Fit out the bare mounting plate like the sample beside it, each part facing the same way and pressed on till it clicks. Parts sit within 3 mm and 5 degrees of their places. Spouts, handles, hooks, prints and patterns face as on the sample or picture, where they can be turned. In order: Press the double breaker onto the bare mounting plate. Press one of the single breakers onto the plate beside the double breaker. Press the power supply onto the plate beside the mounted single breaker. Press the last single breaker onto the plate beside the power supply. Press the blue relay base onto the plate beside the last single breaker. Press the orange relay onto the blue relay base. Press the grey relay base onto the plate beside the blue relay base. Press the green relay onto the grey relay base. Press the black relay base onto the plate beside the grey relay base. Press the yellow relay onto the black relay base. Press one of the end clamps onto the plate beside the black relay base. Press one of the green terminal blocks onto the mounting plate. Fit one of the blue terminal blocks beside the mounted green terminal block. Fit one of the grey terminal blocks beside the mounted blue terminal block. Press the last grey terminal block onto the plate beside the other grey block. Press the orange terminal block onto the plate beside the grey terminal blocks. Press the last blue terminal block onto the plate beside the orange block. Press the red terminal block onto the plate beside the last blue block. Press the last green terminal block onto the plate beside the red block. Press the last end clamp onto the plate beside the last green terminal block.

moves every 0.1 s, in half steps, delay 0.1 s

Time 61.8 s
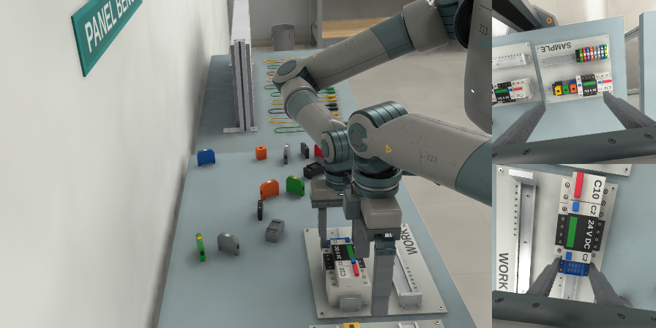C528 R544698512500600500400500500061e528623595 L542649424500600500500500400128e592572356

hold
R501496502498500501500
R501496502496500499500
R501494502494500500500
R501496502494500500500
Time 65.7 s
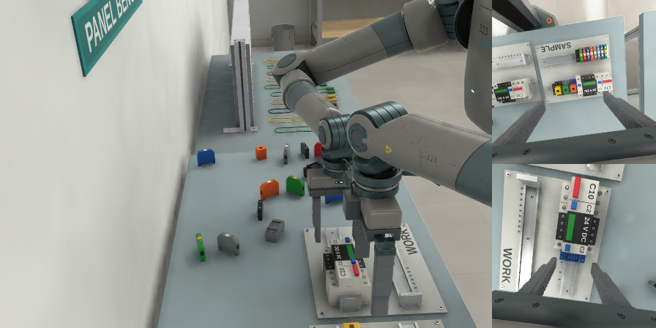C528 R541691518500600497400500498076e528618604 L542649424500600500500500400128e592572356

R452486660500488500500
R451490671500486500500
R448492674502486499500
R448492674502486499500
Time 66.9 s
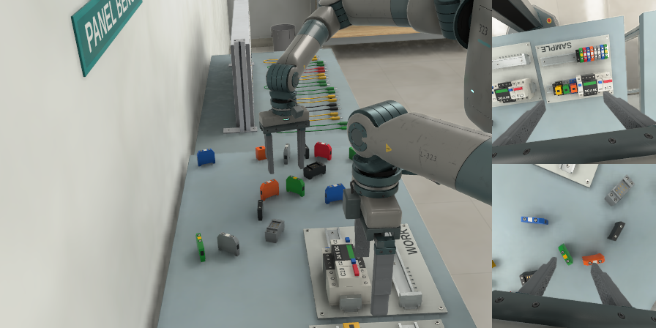C528 R516688599500600499403500476076e568591661 L542648424500600500500500400128e592572356

R448498674503486501500
R450500673503486501500
R449504671503486501500
R451510662503488501500
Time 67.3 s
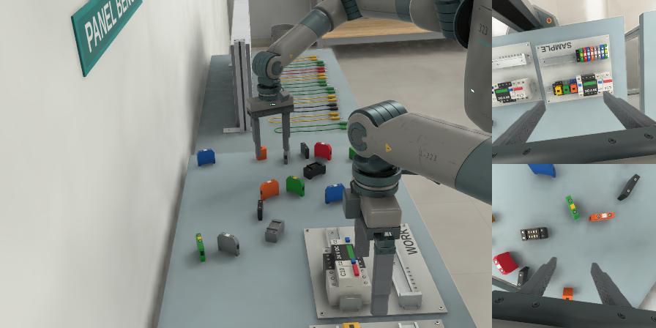C528 R508688627500600499405500468076e577588666 L542648424500600500500500400128e592572356

R457518648503488501500
R468526611
R479528572503494501500
R490522535
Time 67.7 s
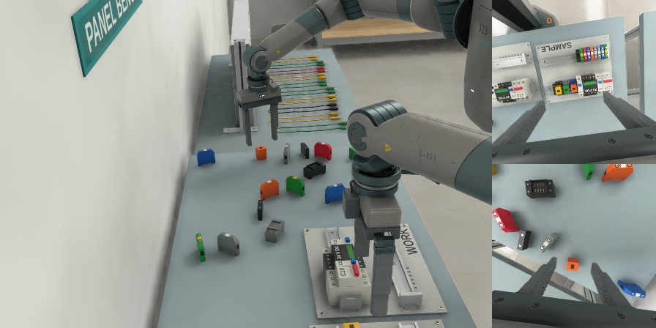C528 R502692648500600499407500464076e577589666 L542648424500600500500500400128e592572356

hold
hold
hold
hold
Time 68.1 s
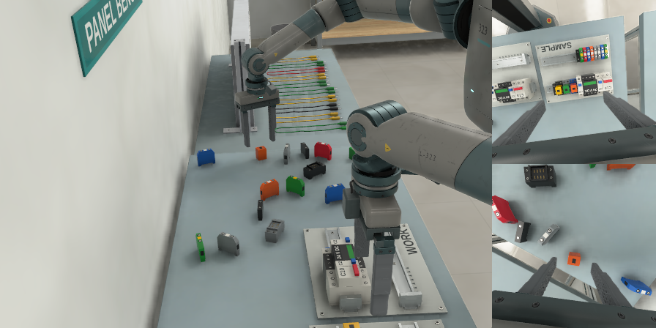C528 R501694650500600500407500463076e577589665 L542649424500600500500500400128e592572356

hold
hold
R503496495
hold
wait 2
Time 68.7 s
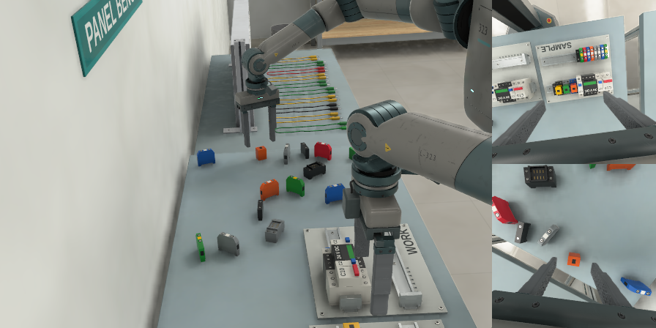C528 R501693649500600500407500463076e577589666 L542648424500600500500500400128e592572356

hold
R504510499
R504522499500502500500
R504536499
R502540499
R502536499500502500500
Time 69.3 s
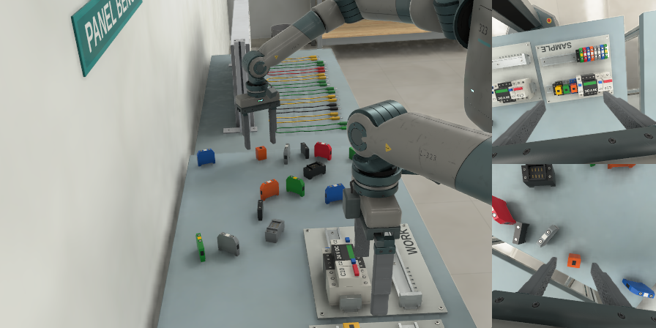C528 R501697649500600500407500464076e575591665 L542648424500600500500500400128e592572356

R504526499
R504514499
R504506499
hold
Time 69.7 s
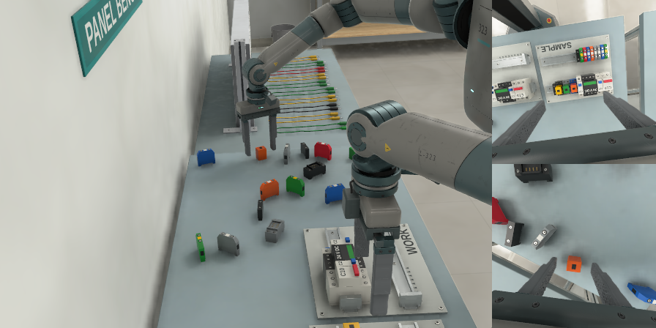C528 R501702649500600500407500465076e574593664 L542649424500600500500500400128e592572356

hold
hold
R502498499500500500460
R502498499500500500460
R502496499500500500460
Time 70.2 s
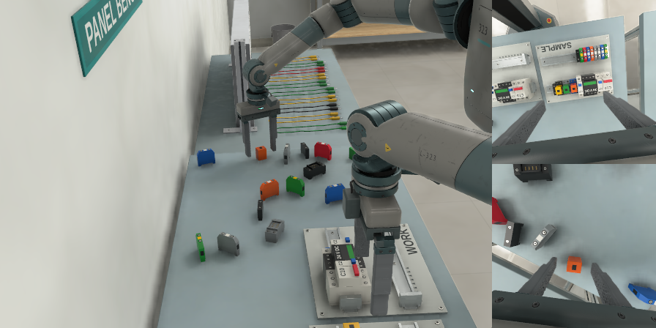C528 R501702649500600500406500465046e574593664 L542649424500600500500500400128e592572356

R501496497501500502460
R501496497501500502464
hold
R504498499500500500500
